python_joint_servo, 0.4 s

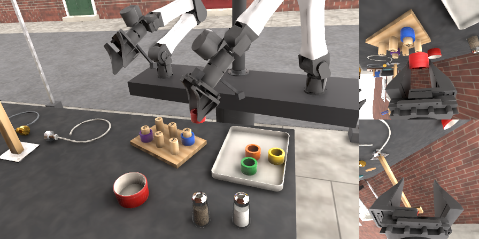R joints -19 -64 164 7 75 26, 314 -318 226, 96 -4 -29, 18 85 49, 75. L joints 45 12 122 0 95 4, 377 -1 127, 57 -44 -70, 62 78 1, 44. Camera 1015 316 544, -74 -44 -51, -46 88 -10
right.servo_j([-0.324, -1.111, 2.860, 0.123, 1.303, 0.456])
right.gripper.move(0.075)
left.servo_j([0.787, 0.216, 2.130, -0.002, 1.661, 0.077])
left.gripper.move(0.044)

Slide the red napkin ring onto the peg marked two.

left.servo_j([0.864, 0.523, 1.709, 0.113, 1.739, 0.160])
left.gripper.move(0.034)
